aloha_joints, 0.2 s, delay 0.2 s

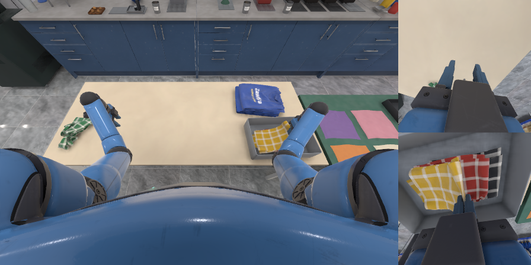R joints 40 30 73 -2 -101 -43, 485 -569 136, 0 -4 -100, 4 -100 4, 6. L joints 34 30 78 3 -102 -113, 543 509 165, 11 1 -99, -98 -17 -11, 45. Torso joints 756. Base. Head 0 62. Camera 95 0 863, 47 0 -88, 0 -100 0
[0.587, 0.524, 1.360, 0.056, -1.788, -1.971, 0.48, 0.703, 0.525, 1.271, -0.035, -1.769, -0.746, 0.07, 0.756, 0.000, 0.000, 0.000, 0.002, 1.083]

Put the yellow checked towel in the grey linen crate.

[0.587, 0.524, 1.360, 0.056, -1.788, -1.971, 0.48, 0.758, 0.629, 0.949, 0.005, -1.588, -0.795, 0.06, 0.756, 0.000, 0.000, 0.000, 0.002, 1.083]
